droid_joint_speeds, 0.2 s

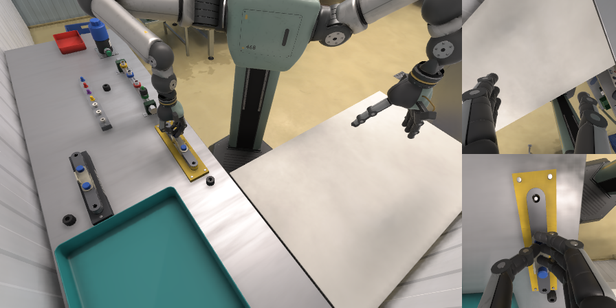R joints 119 65 -126 132 -76 3 24, 383 -318 78, -1 -1 -100, -64 77 0, 0, tips 0 -6 143, 23 1 143, 0 8 145, -23 2 143. L joints -22 140 33 107 -75 43 -133, 479 335 315, 0 0 -100, 0 -100 0, 126, tips 0 76 145, 23 -74 147, 0 -74 147, -23 -74 147. Torso joints 679. Base. Camera 984 -80 765, -60 -1 -80, -9 99 6

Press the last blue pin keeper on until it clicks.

[-0.01, 0.01, 0.00, -0.02, 0.00, -0.01, -0.04, 0.81, 0.000, -0.069, 0.020, 0.000, 0.049, 0.008, 0.000, 0.045, 0.009, 0.000, 0.053, 0.008, -0.01, 0.01, 0.01, 0.00, 0.01, 0.00, 0.01, 0.00, 0.000, 0.000, 0.000, 0.000, 0.000, 0.000, 0.000, 0.000, 0.000, 0.000, 0.000, 0.000, 0.002, 0.000, 0.000, 0.00]
